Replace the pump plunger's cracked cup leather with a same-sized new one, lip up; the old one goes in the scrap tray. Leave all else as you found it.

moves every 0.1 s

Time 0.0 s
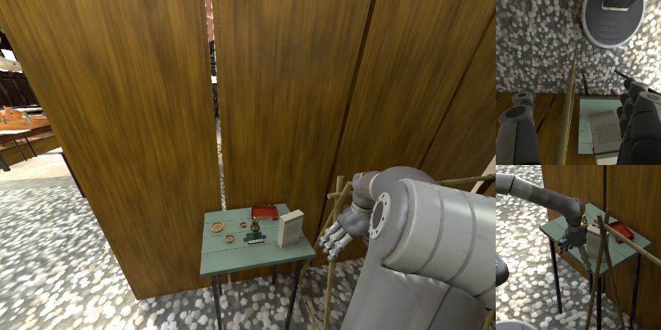C524 R592640364500600500401500486152t500408676i530590678m500590678r470590678e545536285

hold
Ri500503499r500503499
Ri500513494r500513494
Ri500520490r500520490
Ri500528482r500528482
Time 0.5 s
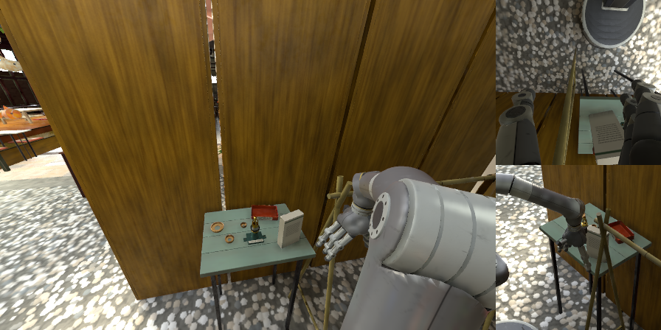C524 R592640364500600500401500486152t500408676i530605671m500590678r470605671e545536285

Ri500522485r500522485
Ri500515489r500515489
Ri500507494r500507494
hold
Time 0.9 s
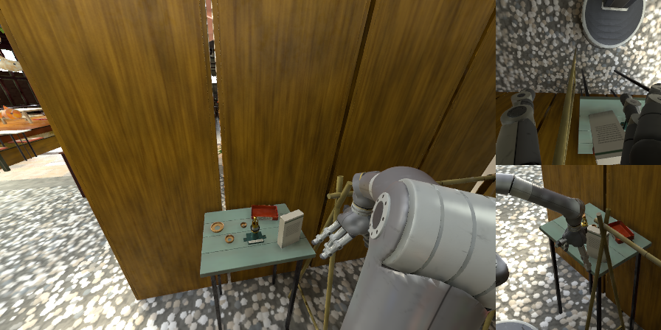C524 R592640364500600500401500486152t500407676i530623659m500590678r470623659e545536285

Rt500501500m500499500
R494500500t500509500m500491500
R486500500500501500500t500512500m500488500
R475500500t500511500m500489500
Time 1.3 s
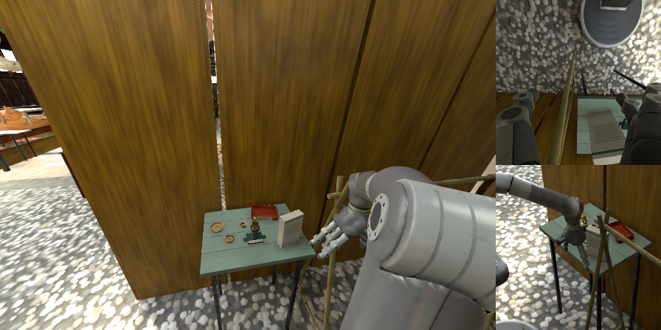C524 R587640364500600500401500487140t500417677i530621661m500580679r470621661e543536284

R464500501500502500500t500509499m500490499
R456501501500502500500t500508499m500489499
R449501501500502500500t500507499m500489499
R446501502500503500500t500506500m500488500
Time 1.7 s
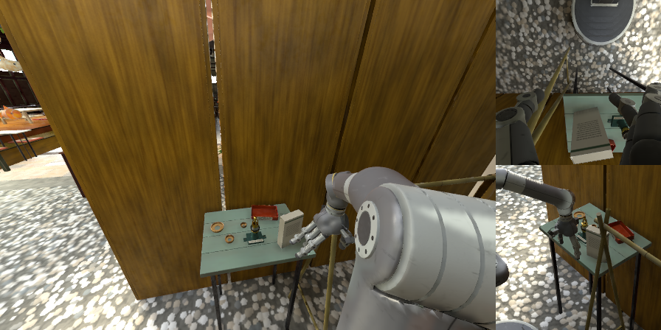C524 R567640365501600500400501490117t500426676i530621661m500567678r470621661e536534280

R446500504500503500500t500507500m500487500
R447501507500502501500t500508500m500487500
R447501510500502501500t500509500m500488500
R448502515500503501500t500509500m500488500
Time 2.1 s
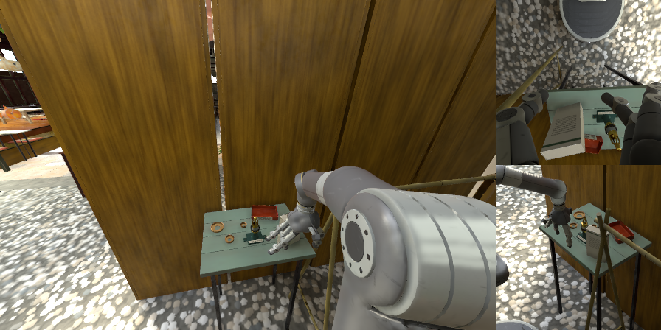C524 R543640369501600500400501495095t500434676i530621661m500552678r470621661e532533278

R449502519500503501500t500509500m500489500
R452502523500503501500t500509500m500495500
R454501527500503501500t500510500m500496500
R458501527500503501500t500510500
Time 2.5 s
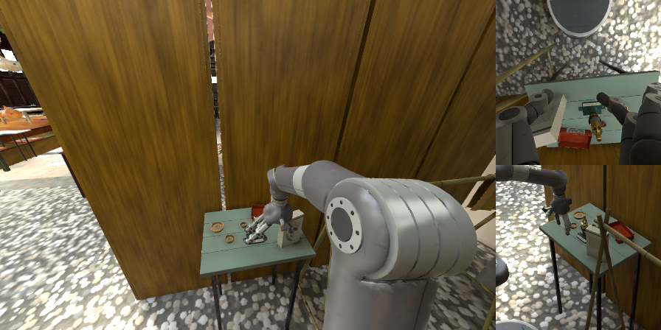C524 R521641380500600500400500500077t500444676i530621661m500544678r470621661e532535288

R463502525500503500500t500510500
R472501520501502500500t500500499
R481500514501501501500t500508499i500502498m500485498r500502498
R490500507t500504500i500504496m500499500r500504496
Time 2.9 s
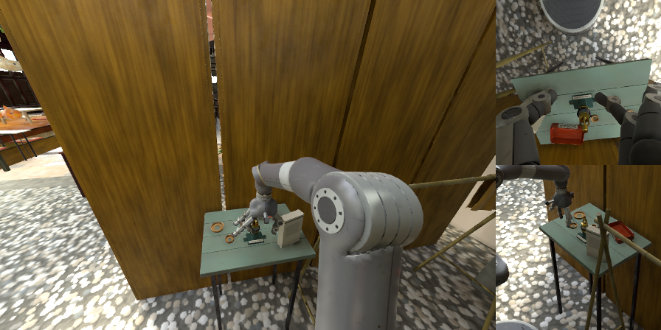C524 R510642388500600500400500503063t500450675i530620661m500537677r470620661e533538298

R497500502t500505500m500502500
R499500500t500503500m500507501
R500500500
hold
hold
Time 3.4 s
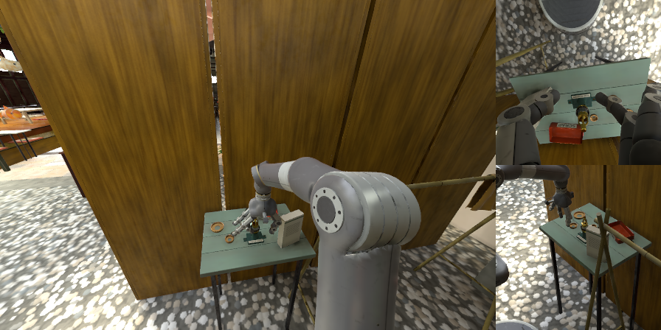C524 R510642388500600500400500503064t500454675i530620661m500542678r470620661e532539298

hold
B501500500
B510500500
B525500500
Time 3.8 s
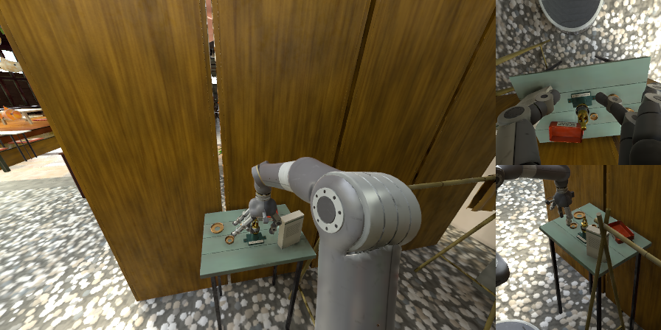C524 R510641389500600501400500503064t500454675i530620661m500542678r470620661e532539298

B539500500
B549500501
B553500501
B551500500
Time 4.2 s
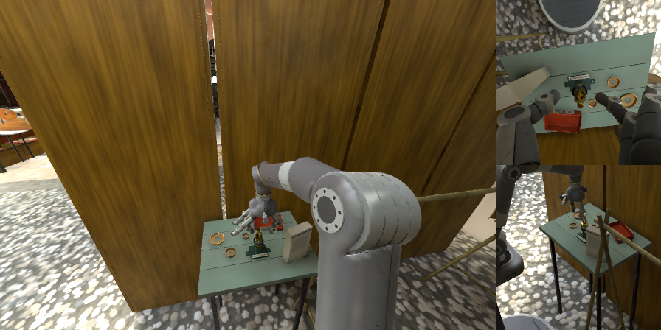C524 R510642388500600500400500503064t500454675i530620661m500542678r470620661e533538295

B544500500
B532500500
B516500500
hold
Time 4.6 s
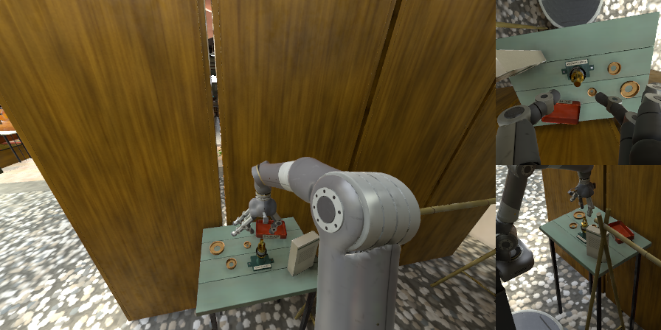C524 R510642388500600500400500503064t500454675i530620661m500542678r470620661e533539298

hold
hold
hold
hold
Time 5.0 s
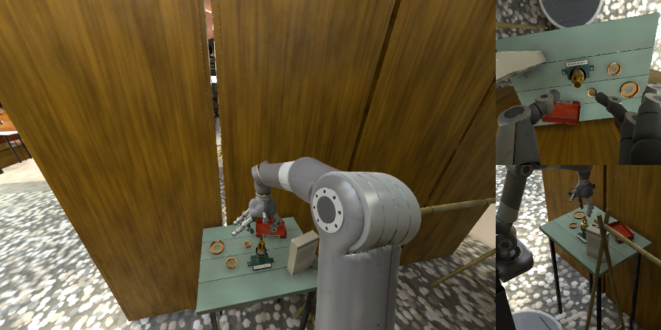C524 R510642388500600500400500503064t500454675i530620661m500542678r470620661e533539298

hold
hold
R500500500500501500500m500499500
R500502500500508500500t500502500m500497500
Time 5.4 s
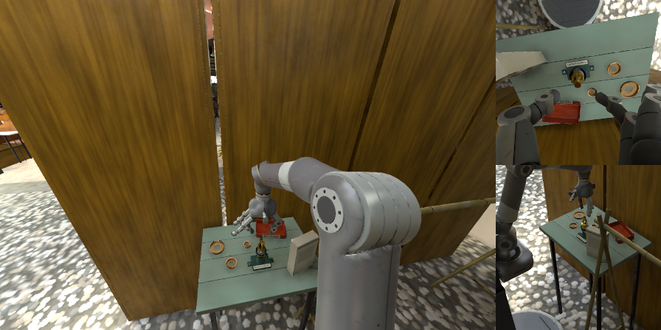C524 R510642388500600500400500505064t500454675i530620661m500542678r470620661e532539298

R500504499500518500500t500505500i500502498m500492499r500502498
R500507499500529500500t500502500i500505496m500497500r500505496
R501510499500538500500m500502500
R501511499500542500500i500505496r500505496
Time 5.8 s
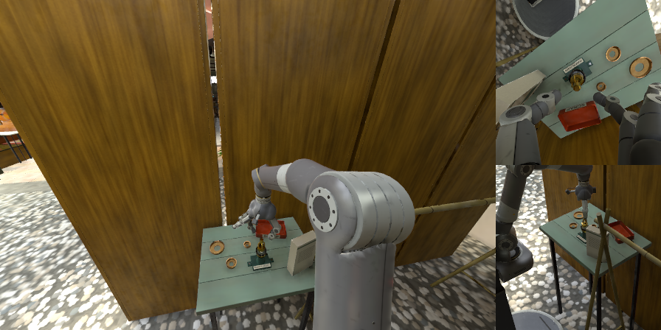C524 R510646388500600500414500552059t500457676i530622660m500539678r470622660e531539299

R501511499500544500500i500504496r500504496
R500511498500546500500
R500511498500548500500
R500512499500548500500i500501499r500501499
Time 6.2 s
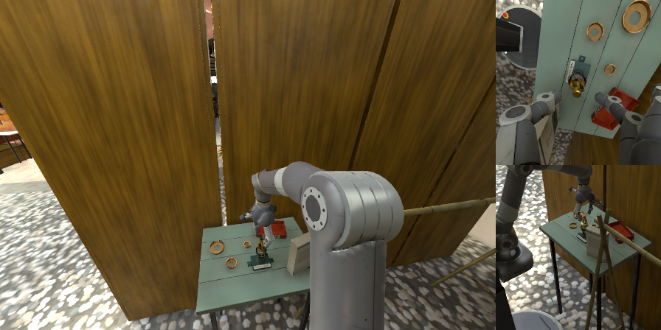C524 R510651387500600500471500596061t500457676i530625657m500541678r470625657e529539300

R500512499500548500500
R501512499500548500500
R500513498500548500500
R500515499501547500500
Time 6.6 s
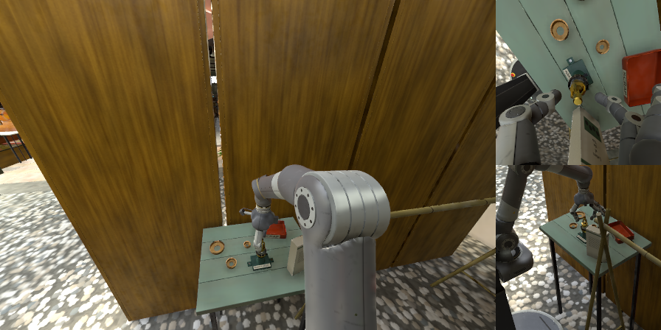C524 R510657387500600500544500590061t500457676i530625656m500541678r470625656e527540302

R500515499500547500500
R500515499500545500500
R500515500500540500500
R500511500500531500500
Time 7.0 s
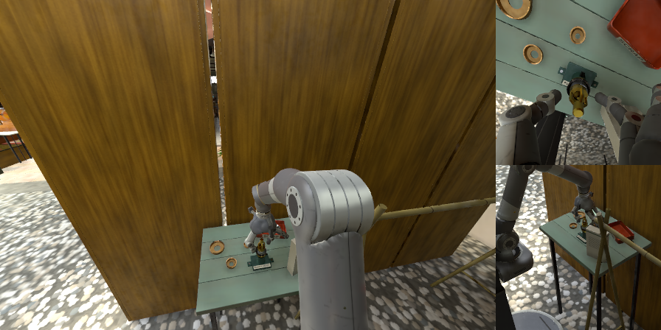C524 R511663387500600499590501545061t500457676i530625657m500541678r470625657e524541304

R500508500501521499500
R500504500501511499500
hold
hold
hold
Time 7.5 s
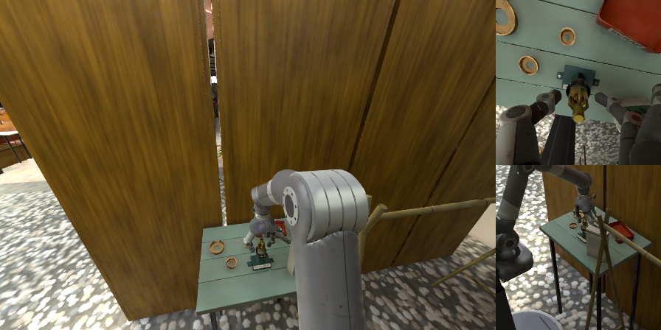C524 R510665387500600500595500531061t500457676i530625657m500541678r470625657e523541305

hold
hold
hold
R501500499499499501500t500507500m500493500
R501500499499498501500t500512500m500488500
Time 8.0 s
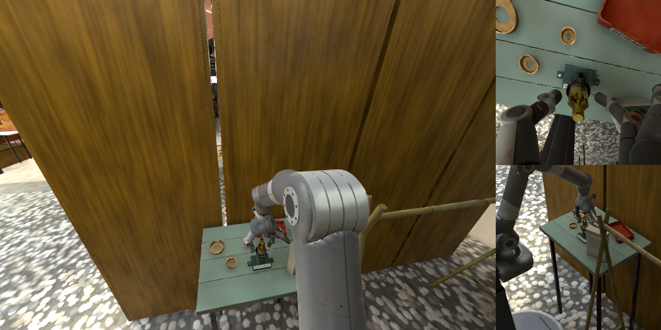C524 R511665387500600499595501532056t500459676i530625657m500538678r470625657e523541305

R500500500500499500500
R499500500500501500500t500512500m500488500
Rt500512500m500489500
R501500500500501500500t500511500m500489500
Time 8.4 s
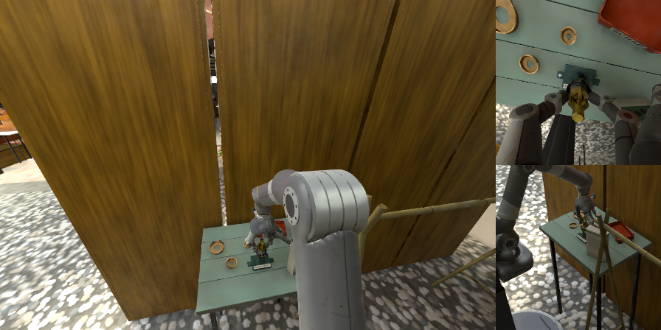C524 R510665387500600499595501532031t500472676i530625657m500526679r470625657e523541305

Rt500501500m500499499
R500500500500497500500t500511496i500496504m500482493r500496504
R500501500500479500500t500522490i500493506m500465483r500493506
R500500500500459500500t500531486i500493506m500454475r500493506
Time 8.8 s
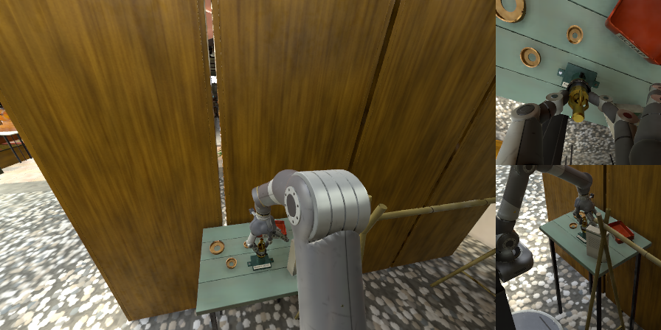C524 R510665386500600499585501552028t500473675i530621661m500525677r470620661e523541305

R500499500500451500500i500492506r500492506
R500499500500451501500t500530486i500492506m500454475r500492506e512500501
R500499500500451501500i500492506r500492506
R500499500500451500500i500492505r500492505
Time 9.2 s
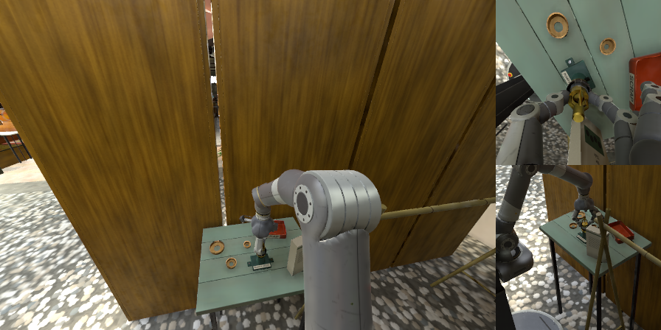C524 R510665387500600499525501597028t500474675i530612667m500525677r470612667e528542306

R500499500500451500500i500492505r500492505
R500499500500451501500i500492505r500492505
R500499500500450501500i500492505r500492505
R500499500500450500500i500492504r500492504
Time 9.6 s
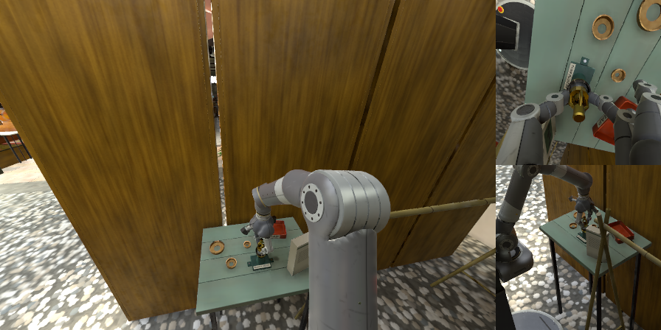C524 R510665387500600500450500587028t500474675i530602673m500525677r470602673e531542306

R500499500500451500500
R500499500500451500500
R500499499500451500500i500496501r500496501
R500499499500451500500
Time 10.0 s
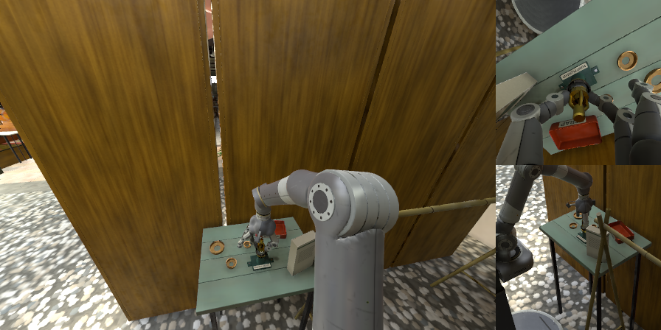C524 R511665387500600500404500527028t500474675i530596676m500525677r470596676e535542307

R500499499499450500500
R500499499499450500500e513503503
R500499499500449500500
R500499499500448500500
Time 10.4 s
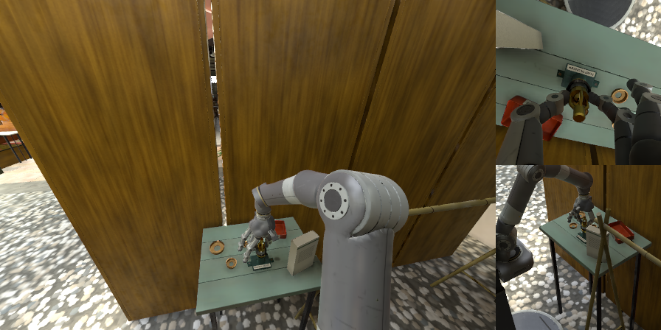C524 R510665387500600500413500450028t500474675i530594676m500525677r470594676e540544308

R500499499500448500500
R500499499500448500500
R500499499500449500500
R501499499500449500500
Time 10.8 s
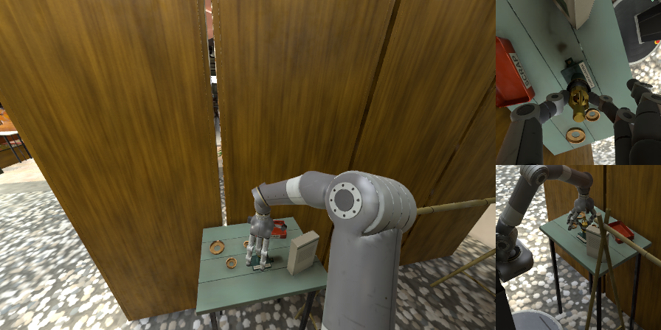C524 R510665387500600500476500403028t500474675i530594676m500525677r470594676e545545309

R501499499500457500500
R501499499500477500500
hold
R501499499500500500500
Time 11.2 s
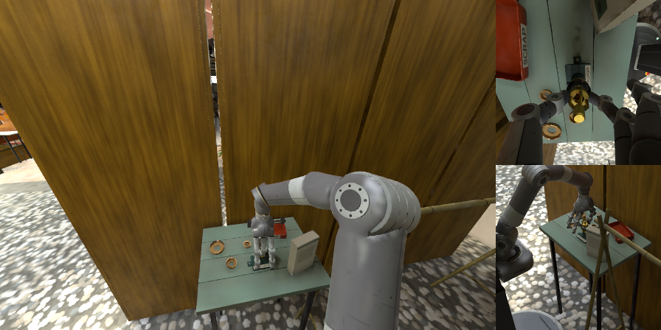C524 R510665387500600499507499400028t500474675i530594676m500525677r470594676e548546310

hold
Rt500518493m500470488
R501499499500503500500t500503499m500494499
R501499499500504500500t500499500m500501500
R501499499500505500500t500498500m500502500
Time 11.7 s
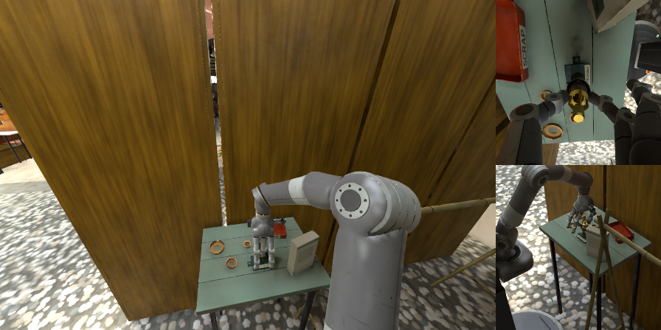C524 R510665387500600499503499400032t500471676i530594676m500527678r470594676e548546310

R501500499500514500500t500498500m500503500
R501500500500532500500t500495500i500506498m500506500r500506498
R500500500500546500500t500494500i500518491r500515492
R500500500500550499500t500494500i500520489r500517491
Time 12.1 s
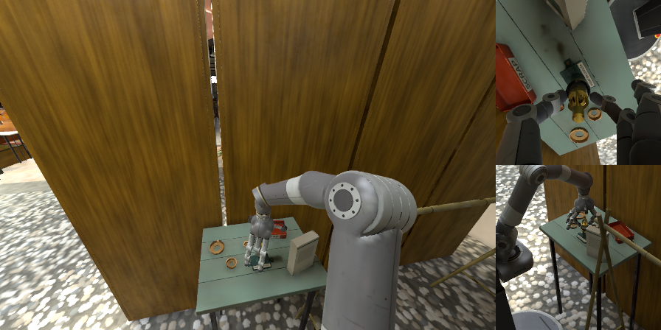C524 R511665387499600500451499413042t500466676i530605671m500532678r470603672e544545309

R500499500500551499500t500497500i500518489m500502500r500516490
R500499500500551500500i500514490r500514490
R500500500500551500500i500510492r500512491
R500500500500551500500r500509493
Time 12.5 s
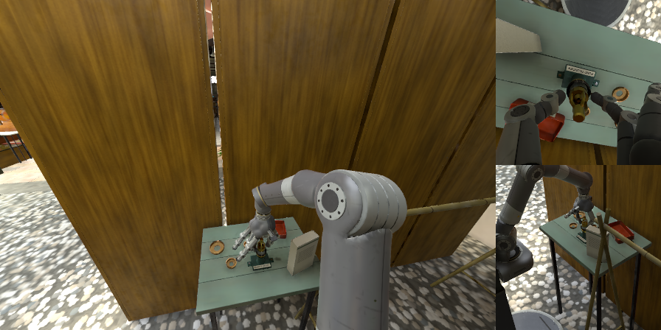C524 R510665387500600500403500474045t500464676i530622659m500533678r470621660e539543308

R500500500500551500500i500503497
R500500499500551500500r500503498
R500500499500550500500i500502498e494499499
R500500500499550500500i500504496
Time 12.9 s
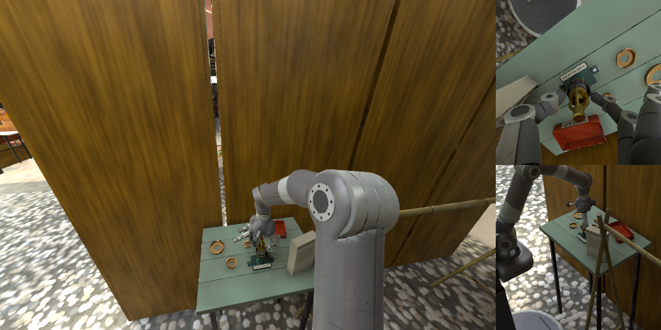C524 R511665387500600500414500551045t500464676i530622660m500533678r470624657e535542307

R500500500499551500500
R500500500500551499500
R500499500500551499500r500502498
R500500500500551500500
